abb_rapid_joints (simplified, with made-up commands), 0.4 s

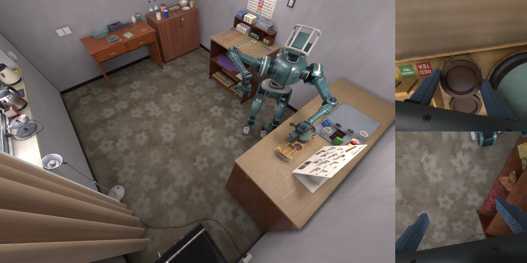R joints -7 111 12 128 109 -81 40, 325 -342 204, 0 0 -100, 0 100 0, 110. L joints 83 24 -95 63 87 -80 74, 579 169 44, 0 1 -100, -57 82 1, 65. Torso joints 367. Base. Camera 1501 -378 1298, -51 -18 -84, -30 95 -3
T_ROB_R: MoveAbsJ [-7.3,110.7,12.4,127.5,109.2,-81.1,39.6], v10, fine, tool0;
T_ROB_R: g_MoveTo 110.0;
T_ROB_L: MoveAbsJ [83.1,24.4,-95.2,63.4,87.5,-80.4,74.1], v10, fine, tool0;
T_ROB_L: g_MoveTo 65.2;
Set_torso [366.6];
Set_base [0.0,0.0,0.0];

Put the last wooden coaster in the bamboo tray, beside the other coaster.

T_ROB_L: MoveAbsJ [82.3,24.4,-95.3,63.2,87.0,-79.7,74.0], v20, fine, tool0;
T_ROB_L: g_MoveTo 59.9;
Set_base [0.1,0.0,0.0];
